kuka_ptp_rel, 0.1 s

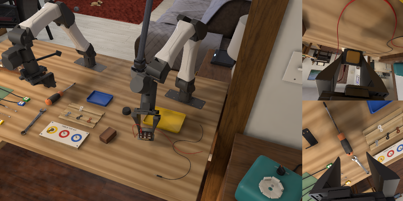R joints 4 27 73 79 79 13, 407 -231 113, -1 19 -98, 16 97 19, 75. L joints 10 -6 128 19 111 23, 410 285 74, 63 25 -73, -36 93 1, 51. Camera 1044 658 859, -67 -37 -65, -50 87 2

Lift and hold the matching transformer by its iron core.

R: PTP_REL {A1 1.16, A2 0.56, A3 -0.27, A4 -0.31, A5 -1.90, A6 3.66}
L: PTP_REL {A1 0.54, A2 -0.78, A3 -0.35, A4 1.04, A5 -2.18, A6 -2.67}
L: GRIP(40.8)
